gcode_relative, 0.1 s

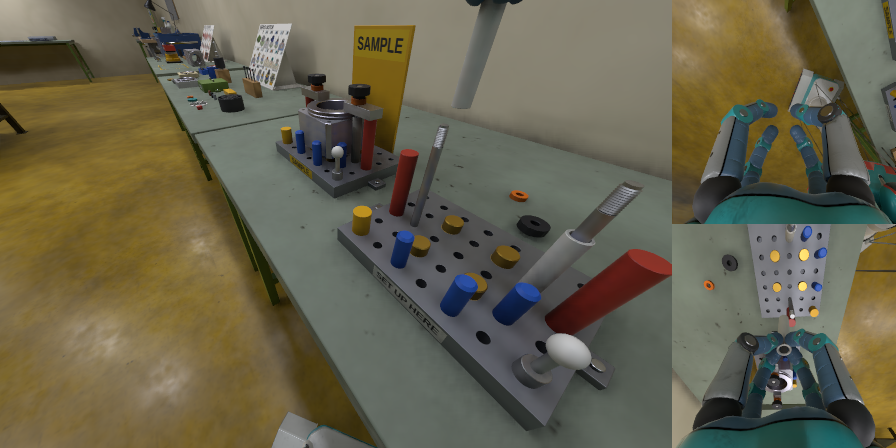R 404 -13 1057, 0 -1 -100, -10 100 -1, 10, tips 0 -11 123, 11 0 123, 0 12 123, -12 0 123. L 319 438 1106, 1 0 -100, 88 -47 1, 24, tips 0 19 123, 19 0 123, 0 -19 123, -19 0 124. Base. Camera 157 26 1033, 71 23 -66, 31 -95 0

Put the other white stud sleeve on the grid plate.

T1 G91 G1 X-1.0 Y4.5 Z-0.1 A-0.1 B0.1 C0.4 S0.0
T1 M100 (middle) -1.0 0.1 0.1
T2 G91 G1 X-1.0 Y0.8 Z0.5 A0.0 B0.0 C0.0 S24.7
